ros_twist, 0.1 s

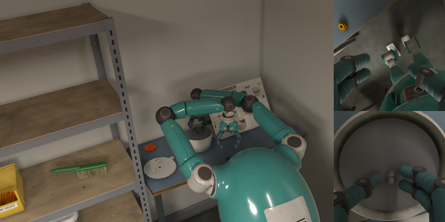R 621 22 113, 0 5 -100, 18 98 5, 24, tips 0 -21 146, 12 20 146, -12 20 146. L 301 -12 193, 0 0 -100, -55 -84 0, 52, tips 0 35 145, 12 -34 147, -12 -34 147. Base. Camera -915 632 1170, 84 -24 -48, -33 -94 -11

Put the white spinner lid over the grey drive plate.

right_twist: {linear: {x: 0.001, y: -0.001, z: 0.103}, angular: {x: 0.00, y: 0.00, z: 0.00}}
right_gripper: {position: 0.025}
right_thumb: {thumb_x: 0.000, thumb_y: 0.000, thumb_z: 0.000}
right_index: {index_x: 0.000, index_y: 0.000, index_z: 0.000}
right_middle: {middle_x: 0.000, middle_y: 0.000, middle_z: 0.000}
left_twist: {linear: {x: 0.000, y: 0.000, z: 0.000}, angular: {x: 0.00, y: 0.00, z: 0.00}}
left_gripper: {position: 0.053}
left_thumb: {thumb_x: 0.000, thumb_y: 0.000, thumb_z: 0.000}
left_index: {index_x: 0.000, index_y: 0.000, index_z: 0.000}
left_middle: {middle_x: 0.000, middle_y: 0.000, middle_z: 0.000}
cmd_vel: {linear: {x: 0.000, y: 0.000}, angular: {z: 0.00}}
